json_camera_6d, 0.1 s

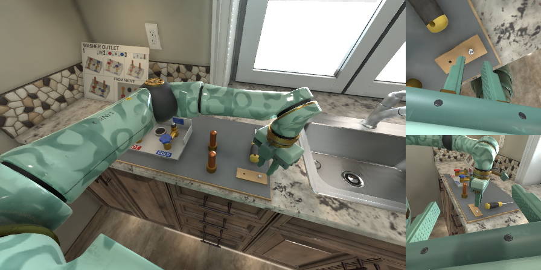R 376 105 188, -77 -39 51, 59 -74 33, 110. L 191 98 459, 0 73 69, 51 59 -62, 26. Base. Camera 472, 0 -72 -69
{"right": {"position": [0.376, 0.105, 0.188], "rotation": [-0.249, -0.550, -0.797, 0.590, -0.739, 0.326], "gripper": 0.110}, "left": {"position": [0.191, 0.098, 0.459], "rotation": [0.858, -0.355, 0.371, 0.514, 0.589, -0.624], "gripper": 0.026}, "base": [0.000, 0.000, 0.000]}

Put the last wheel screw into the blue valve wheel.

{"right": {"position": [0.375, 0.105, 0.188], "rotation": [-0.248, -0.549, -0.798, 0.589, -0.739, 0.326], "gripper": 0.110}, "left": {"position": [0.191, 0.107, 0.468], "rotation": [0.850, -0.372, 0.373, 0.527, 0.587, -0.615], "gripper": 0.026}, "base": [0.000, 0.000, 0.000]}
